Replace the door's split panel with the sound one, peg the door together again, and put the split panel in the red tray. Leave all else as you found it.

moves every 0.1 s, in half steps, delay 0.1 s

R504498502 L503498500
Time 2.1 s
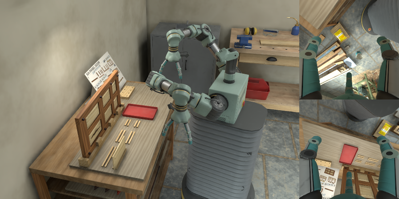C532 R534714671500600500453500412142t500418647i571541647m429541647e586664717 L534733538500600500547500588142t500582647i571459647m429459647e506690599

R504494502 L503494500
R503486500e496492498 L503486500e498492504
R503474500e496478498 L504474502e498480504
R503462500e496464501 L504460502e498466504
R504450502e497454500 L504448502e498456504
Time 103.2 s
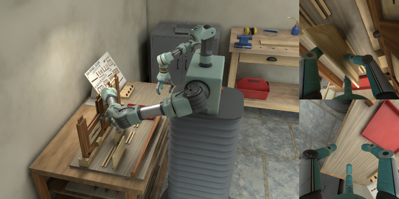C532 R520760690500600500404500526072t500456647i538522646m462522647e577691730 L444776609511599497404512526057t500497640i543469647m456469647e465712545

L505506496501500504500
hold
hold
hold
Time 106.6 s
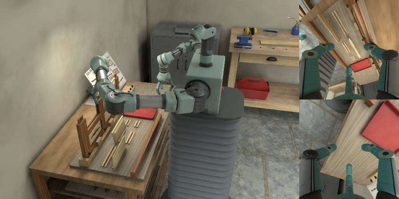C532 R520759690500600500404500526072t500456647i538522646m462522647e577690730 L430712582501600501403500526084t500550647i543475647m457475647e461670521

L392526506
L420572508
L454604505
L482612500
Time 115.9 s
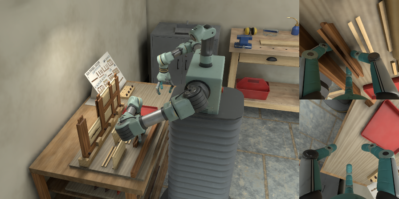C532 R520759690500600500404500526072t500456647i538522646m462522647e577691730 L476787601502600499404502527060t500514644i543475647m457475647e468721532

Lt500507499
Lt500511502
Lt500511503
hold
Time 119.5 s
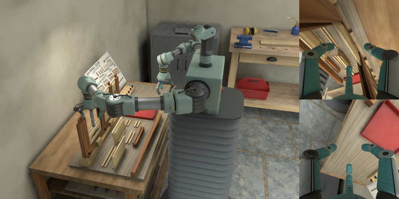C532 R520759690500600500404500526072t500456647i538522646m462522647e577690730 L414744584500600500404500526084t500550647i543475647m457476647e459685529

hold
L502500496
hold
hold
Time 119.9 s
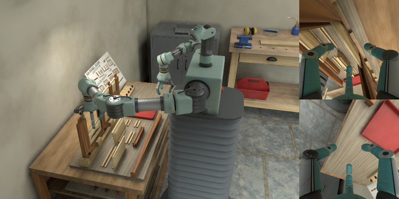C532 R520759690500600500404500526072t500456647i538522646m462522647e577690730 L414746584500600500404500526084t500550647i543475647m457476647e459685529

hold
L503512497
L503528497502500499500
L502544496
L499550498
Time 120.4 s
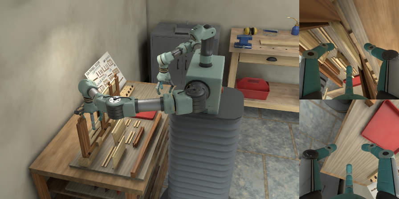C532 R520759690500600500404500526072t500456647i538522646m462522647e577690730 L414750584500600500404500526084t500550647i543475647m457476647e459688530

L496550498
L494548500
L492538499
L490528501
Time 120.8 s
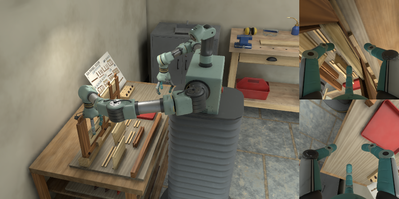C532 R520759690500600500404500526072t500456647i538522646m462522647e577690730 L413758584501600500404501526084t500550647i543475647m457476647e460693532

hold
L496504498
hold
hold
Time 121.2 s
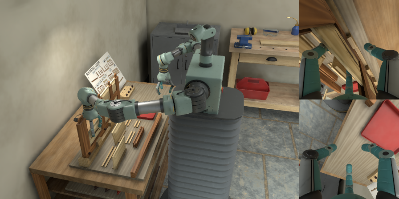C532 R520759690500600500404500526072t500456647i538522646m462522647e577690730 L411760585500600500404500526084t500550647i543475647m457475647e460694533

L503498497
hold
Lt500488501
Lt500494503
Lt500487500
Lt500486499
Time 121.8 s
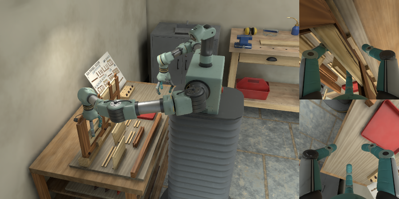C532 R520759690500600500404500526072t500456647i538522646m462522647e577690730 L411761585500600500404500526079t500543649i543475647m457475647e460694533

Lt500484498
Lt500487498
Lt500487498
Lt500488498
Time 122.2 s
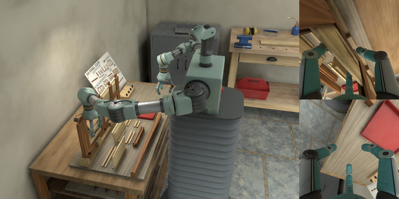C532 R520759690500600500404500526072t500456647i538522646m462522647e577690730 L411761585500600500404500526067t500526646i543475647m457475647e460694533

Lt500488498
Lt500488497
Lt500488496
Lt500488496
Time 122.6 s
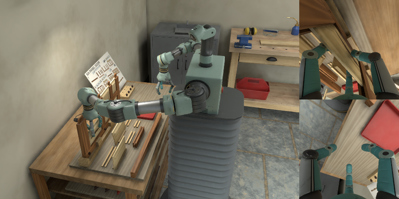C532 R520759690500600500404500526072t500456647i538522646m462522647e577690730 L411761585500600500404500526057t500510643i543475647m457475647e460694533

Lt500488495
Lt500489496
Lt500489495
Lt500489495
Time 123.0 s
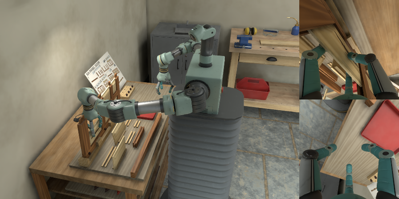C532 R520759690500600500404500526072t500456647i538522646m462522647e577690730 L411761585500600500404500526054t500502642i543472647m457473647e460694533

Lt500489494
hold
Li499504500m500504500
L503498497
L502498499
L499498498
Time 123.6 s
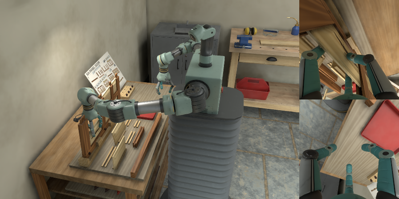C532 R520759690500600500404500526072t500456647i538522646m462522647e577690730 L411761585500600500404500526054t500500642i543471647m457471647e460694534

L499492498
L499480498
L502460499
L502430499
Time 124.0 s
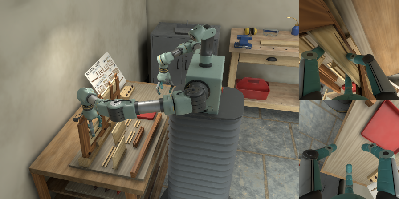C532 R520759690500600500404500526072t500456647i538522646m462522647e577690730 L410759585501600500404501526054t500500642i543471647m457471647e460693534

L503406497
L503388497
L503380497
L503378497
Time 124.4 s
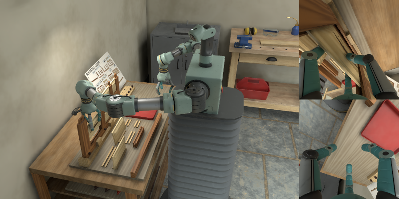C532 R520759690500600500404500526072t500456647i538522646m462522647e577690730 L410745585500600500404500526054t500500642i543470647m457471647e459682533

L503378497
L503380497
L503380497
L505380496
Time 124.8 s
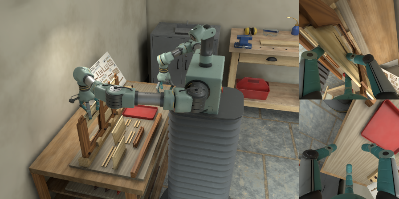C532 R520759690500600500404500526072t500456647i538522646m462522647e577690730 L410725585500600500404500526054t500500642i543470647m457471647e460669534

L505384496
L505390496
L516400494
L547418491e511462480
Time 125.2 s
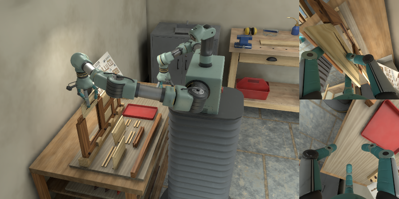C532 R520759690500600500404500526072t500456647i538522646m462522647e577690730 L410706585500600500404500526055t500499641i543470647m457470647e462657537

L583444486e509480437
L614476488503506500500
L626502496508514501500
L622528519516524500500
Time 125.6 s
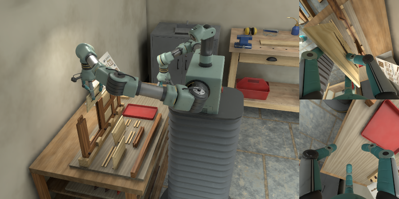C532 R520759690500600500404500526072t500456647i538522646m462522647e577690730 L424698584500600501404499528055t500499641i543470647m457470647e463656524

L606546540520534499500
L591556556523540499500
L581560563523542499500
L575560565524544500500
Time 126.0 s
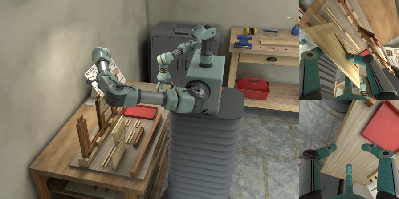C532 R520759690500600500404500526072t500456647i538522646m462522647e577690730 L441705591500599512411495546055t500499641i543470647m457470647e462667519

L572560565525542502500
L568560566525542505500
L562562568526542506500
L554564572529540509500
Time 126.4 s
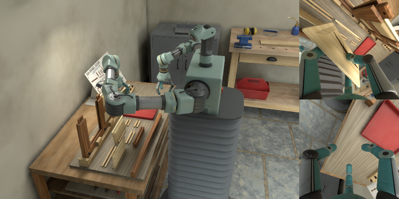C532 R520759690500600500404500526072t500456647i538522646m462522647e577690730 L453716603503597525425486565055t500499641i543470647m457470647e460679521

L548566574530538511500
L543566577530536514500e504592529
L537566579532536515500
L532568580532534515500
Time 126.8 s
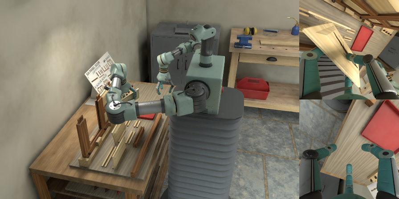C532 R520760690500600500404500526072t500456647i538522646m462522647e577691730 L461728616505592540443470576055t500499641i543470647m457470647e460694525

L528568581533534517500
L528570581531532518500
L527570583533532519500
L527570583533532519500
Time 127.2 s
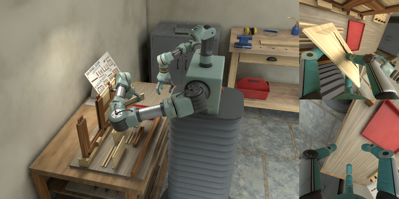C532 R520759690500600500404500526072t500456647i538522646m462522647e577691730 L466740631506583555463451579055t500499641i543470647m457470647e463709531

L527570583534534518500
L525570581534534518500
L525570581533532519500
L525570581531532518500
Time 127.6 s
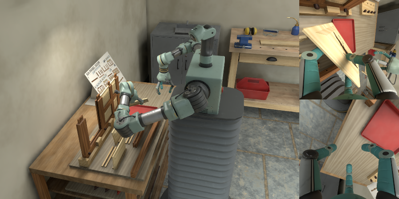C532 R520759690500600500404500526072t500456647i538522646m462522647e577691730 L470752646510572569484433573056t500499641i543469647m457470647e469723537

L524568580531530518500
L522562574530528516500
L518554564526524515500
L516542549520520511500
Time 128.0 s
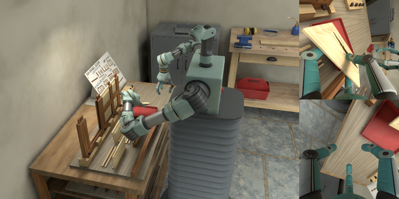C532 R520759690500600500404500526072t500456647i538522646m462522647e577691730 L474763660517561578503421561056t500498641i543469647m457470647e476733546

L513530536516516510500
L510518523511510506500
L506512516507506505500
L505506512505504503500
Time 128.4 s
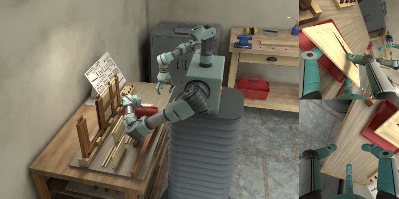C532 R520759690500600500404500526072t500456647i538522646m462522647e577691730 L476769667521555581512416553056t500498641i543469647m457470647e479736550

L504504507
L503502503503502500500
L503498500
hold
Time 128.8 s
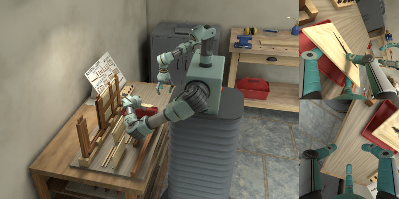C532 R520759690500600500404500526072t500456647i538522646m462522647e577691730 L476770669522553582514415551056t500498641i543469647m457470647e480737552

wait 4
L503494497
hold
hold
hold
L504512502
L505528509
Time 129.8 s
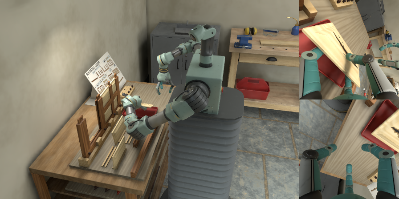C532 R520759690500600500404500526072t500456647i538522646m462522647e577691730 L477770669522553582514415551056t500498641i543469647m457470647e480737552

L508542512
L506544510
L504538505
L504528502
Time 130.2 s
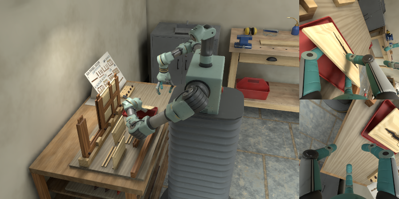C532 R520760690500600500404500526072t500456647i538522646m462522647e577691730 L477778671522553582514415551056t500498641i543469647m457470647e483740555

L502516499
hold
hold
hold
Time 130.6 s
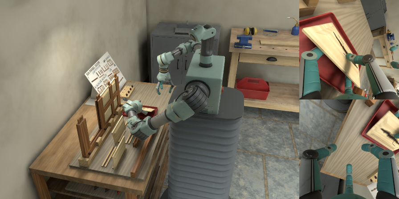C532 R520759690500600500404500526072t500456647i538522646m462522647e577691730 L477781671522553582514415551056t500498641i543469647m457470647e484741556

Lt500509505
Lt500506499
Lt500506499
Lt500506499
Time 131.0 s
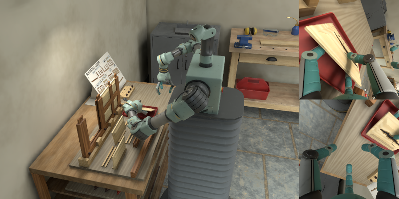C532 R520759690500600500404500526072t500456647i538522646m462522647e577691730 L477781671522553582514415551056t500505642i543473647m456473647e484741556

Lt500506499
L502496496500502500500t500508500
Lt500511503
hold
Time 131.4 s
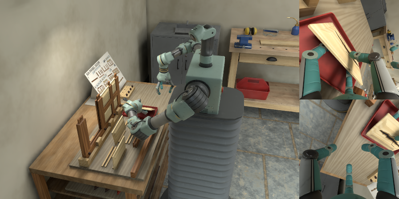C532 R520759690500600500404500526072t500456647i538522646m462522647e577691730 L477781671523553582514415551060t500512641i543474647m456474647e484741556

hold
hold
L500500494497500503500t500502501i500501500m500501500
L499502490493500504500t500499499i501500500m500499500
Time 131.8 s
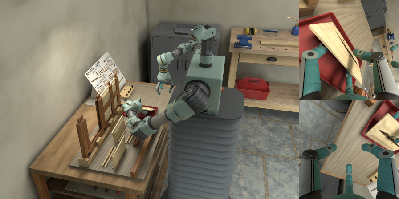C532 R520759690500600500404500526072t500456647i538522646m462522647e577691730 L477781671523553582514415551064t500520644i543474647m456474647e484741556

L498502486488500505500t500500499i501499500m499499500
L498502486487500503500t500501499i503498500m497498500
L498502486487500503500t500504500i504498500m496498500
L498502486487500503500t500513502i508497500m492496500
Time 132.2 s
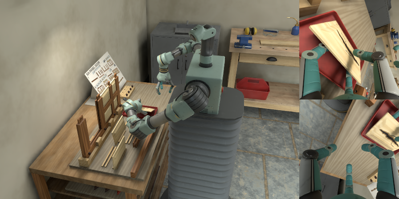C532 R520759690500600500404500526072t500456647i538522646m462522647e577691730 L477782669522558578516419556068t500520644i545472647m455473647e482738556

L500500487487500503500t500526502i511495499m489495499
L500498487487500503500t500524502i511496499m489496499
L500496487487500503500t500517501i509497499m494498499
L500498487485500505500m499500500
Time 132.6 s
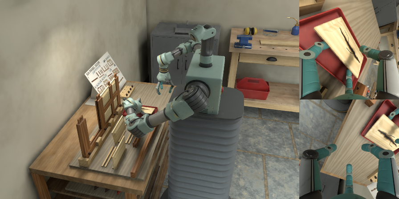C532 R520759690500600500404500526072t500456647i538522646m462522647e577691730 L476783668521565574518424562101t500545646i556467646m444467646e480735556

L501498489485500505500i503500500m502501500
L499496490487500503500t500501500i500501500
L501496489487500503500t500501500i499502500
L500498487487500503500i495503500m502502500
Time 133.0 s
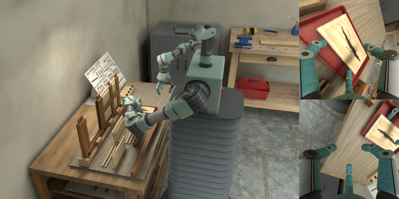C532 R520759690500600500404500526072t500456647i538522646m462522647e577691730 L476783666519571568519429568105t500549647i559467646m445468646e478732557

L500496487485500505500i493504500m504502500
L500492487483500504500i492504500m505503500
L498470486478500506500i492504500
L498448483474500507500i493503500m503502500
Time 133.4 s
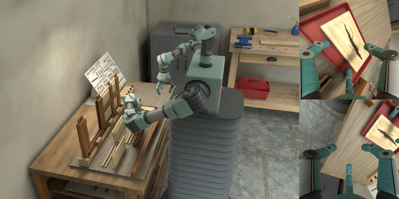C532 R520759690500600500404500526072t500456647i538522646m462522647e577691730 L475783664517577561521436574097t500550647i552471646m449470646e475727559

L498424473471494506500i493503500m504502500
L496414459469486503500m505503500
L493412440470476496500m506503500e464424489
L491420426472468492500
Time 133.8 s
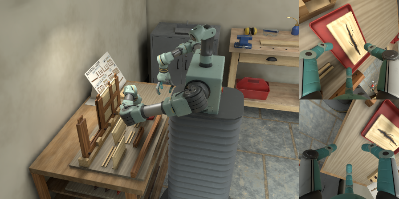C532 R520760690500600500404500526072t500456647i538522646m462522647e577691730 L474771659512587548519450585088t500550647i545474646m453473646e469714559

L489426417475464490500
L489430414475462490500
L487438411477460488500
L487446408477460488500
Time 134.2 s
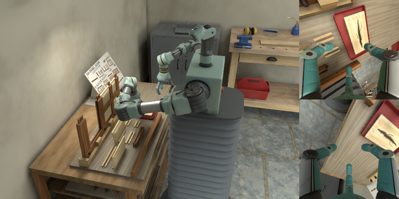C532 R520759690500600500404500526072t500456647i538522646m462522647e577691730 L472759645508592537497463593086t500550647i544474646m456474646e464704552

L484458402479458491500
L483466398482458492500
L482478394483456493500
L480488391486456493500
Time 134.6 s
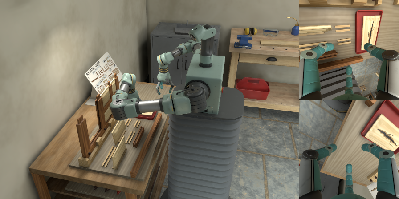C532 R520759690500600500404500526072t500456647i538522646m462522647e577691730 L469753629505596528473474593085t500550647i544474646m456474646e461698540

L478494389485456495500
L477498388486454496500
L477500388486454496500
L478500386488454495500
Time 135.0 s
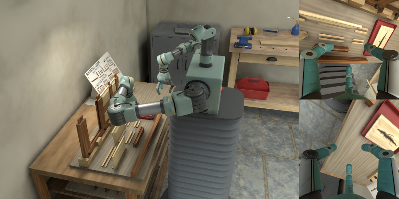C532 R520759690500600500404500526072t500456647i538522646m462522647e577691730 L464752610501598521448482584085t500550647i544474646m456474646e461696525

L478500386488454495500e515500416
L478500386488456495500
L477500388488456495500
L477500388486456496500
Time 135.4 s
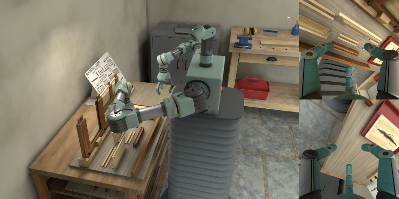C532 R520759690500600500404500526072t500456647i538522646m462522647e577690730 L460752591499599514427490568085t500550647i544474646m456474646e463696511

L477500388486454496500
L477500388487454498500
L478502389489456496500
L481506395489458496500
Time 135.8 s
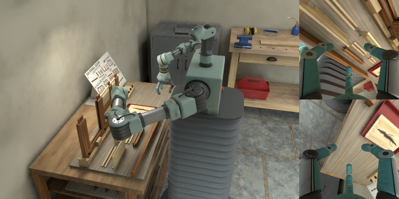C532 R520759690500600500404500526072t500456647i538522646m462522647e577690730 L455753572498600507412495546085t500550647i544474646m456474646e468694497

L484522414489466496500
L488538434492474497500
L493546461496484498500
L496542480
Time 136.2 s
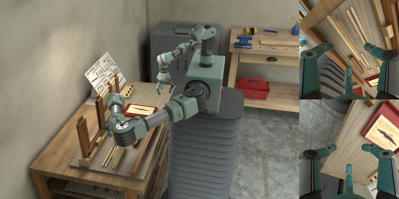C532 R520759690500600500404500526072t500456647i538522646m462522647e577690730 L452757558500600501404500529085t500550647i544474646m456474646e472696489

L499526493
hold
hold
hold
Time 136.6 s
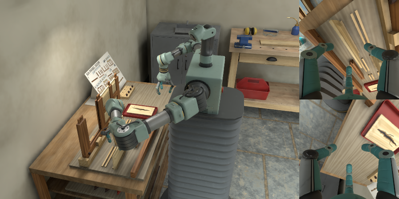C532 R520759690500600500404500526072t500456647i538522646m462522647e577690730 L452762557500600501404500526085t500550647i544474646m456474646e473697489

hold
hold
L503498500
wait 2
L502514499497500500500
L502530499
L500544500
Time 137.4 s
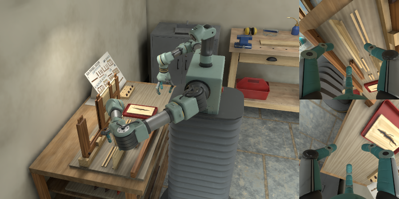C532 R520759690500600500404500526072t500456647i538522646m462522647e577690730 L452763557500600500404500526085t500550647i544474646m456474646e472698490

L497548500
L496550501
L494548500
L490538501
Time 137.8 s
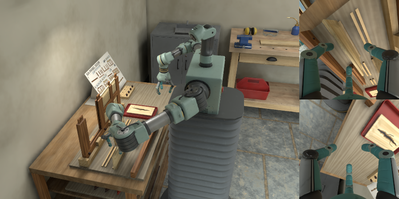C532 R520759690500600500404500526072t500456647i538522646m462522647e577690730 L451772557500600499404500526085t500550647i544474646m456474646e473703491

L489526502
L491512502
L496504501
hold
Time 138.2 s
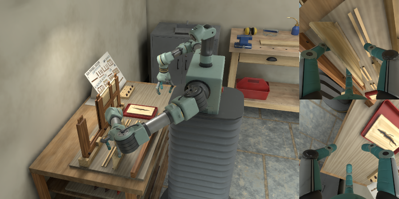C532 R520759690500600500404500526072t500456647i538522646m462522647e577690730 L449776558500600499404500526085t500550647i544474646m456474646e473705493

hold
hold
Lt500488501i499501501
Lt500495503
Lt500487500
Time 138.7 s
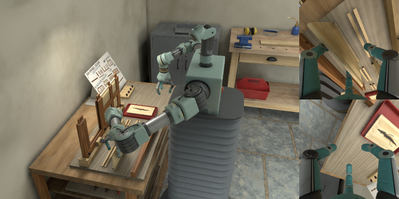C532 R520759690500600500404500526072t500456647i538522646m462522647e577690730 L449776558500600499404500526082t500545647i544474646m456474646e473705493

Lt500486499
Lt500484498
Lt500487498
Lt500488498
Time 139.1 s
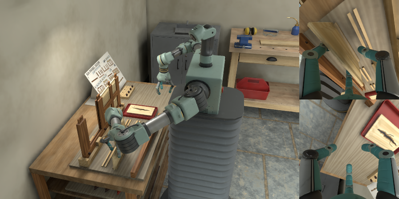C532 R520759690500600500404500526072t500456647i538522646m462522647e577690730 L449776558500600499404500526071t500529647i543475647m456474646e473705493

Lt500488498
Lt500489498
Lt500489497
Lt500488496
